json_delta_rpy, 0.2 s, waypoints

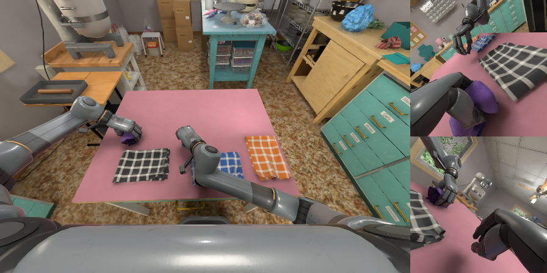R 476 104 181, 44 27 -85, 72 46 52, 6, tips 17 35 123, 25 59 125, 6 58 125, -14 59 121. L 513 359 135, -2 -5 -100, -1 100 -5, 23, tips 17 -26 123, 25 -67 125, 6 -64 125, -14 -61 121. Base. Head 0 54. Camera 123 0 695, 58 0 -81, 0 -100 0

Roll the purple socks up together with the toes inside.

{"right": {"position": {"x": 0.1, "y": 0.1, "z": -0.1}, "thumb": {"thumb_x": 0.1, "thumb_y": -0.1, "thumb_z": 0.0}, "index": {"index_x": -0.3, "index_y": -0.7, "index_z": 0.3}, "middle": {"middle_x": 0.0, "middle_y": 0.2, "middle_z": 0.1}, "ring": {"ring_x": -0.4, "ring_y": 0.2, "ring_z": 0.0}}, "left": {"position": {"x": 0.1, "y": 0.1, "z": 6.8}, "grip": 0.27, "thumb": {"thumb_x": 0.0, "thumb_y": 1.0, "thumb_z": 0.0}, "index": {"index_x": 0.0, "index_y": -1.0, "index_z": 0.0}, "middle": {"middle_x": 0.0, "middle_y": -3.0, "middle_z": 0.0}, "ring": {"ring_x": 0.0, "ring_y": -5.0, "ring_z": 0.0}}, "head": {"pan": 0.0, "tilt": -0.2}}
